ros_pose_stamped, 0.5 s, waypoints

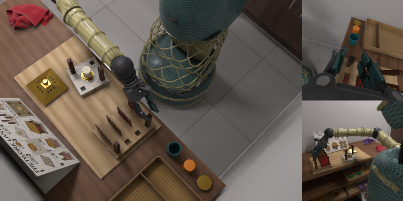R 696 261 175, 7 67 -74, 99 -11 -1, 42. Camera 1115 534 1506, -32 -21 -92, -65 76 6
pose: {position: {x: 0.6955, y: 0.2608, z: 0.1752}, orientation: {x: -0.697, y: -0.620, z: -0.267, w: 0.242}}
gripper: {position: 0.0423}

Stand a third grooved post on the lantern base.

pose: {position: {x: 0.6979, y: 0.2735, z: 0.1212}, orientation: {x: -0.697, y: -0.619, z: -0.268, w: 0.243}}
